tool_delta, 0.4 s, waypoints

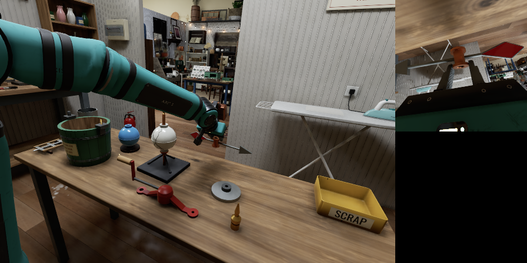R 103 329 788, 33 69 65, -89 -1 46, 35. Camera 471, 2 36 93, 100 -5 0

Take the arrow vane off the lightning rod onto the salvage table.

R547479566501500500490
